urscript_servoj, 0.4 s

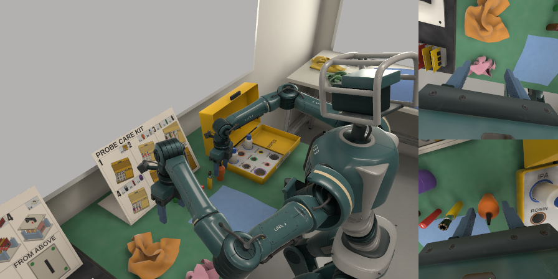R joints 98 6 -110 73 -78 75 -117, 506 8 858, 1 -2 -100, 2 -100 2, 55. L joints 128 80 -106 101 -79 110 -157, 380 441 1048, 1 1 -100, 0 -100 -1, 69. Torso joints 331. Base. Camera -109 932 1753, 49 -67 -56, -81 -59 0
servoj([1.7073, 0.1005, -1.9142, 1.2734, -1.3577, 1.3079, -2.0431]) # right
rq_move(127) # right
servoj([2.2398, 1.3895, -1.8440, 1.7712, -1.3843, 1.9161, -2.7405]) # left
rq_move(94) # left
set_torso([0.331])
set_base([0.000, 0.000, 0.0000])

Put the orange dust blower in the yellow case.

servoj([1.7021, 0.0984, -1.9164, 1.2703, -1.3611, 1.3038, -2.0438]) # right
